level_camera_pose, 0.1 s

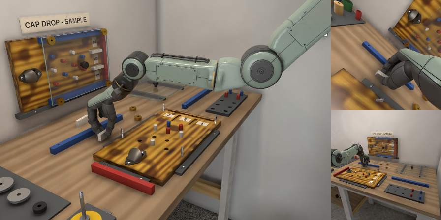R -204 421 826, 0 100 0, -91 0 40, 9, tips 20 41 148, 30 68 150, 8 68 150, -14 49 79. Base. Camera 455, 0 39 92, 100 0 0
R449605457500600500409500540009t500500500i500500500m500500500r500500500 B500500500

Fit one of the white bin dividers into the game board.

R451597457500600500409500540000t501513495i499494498m499495497r500500496
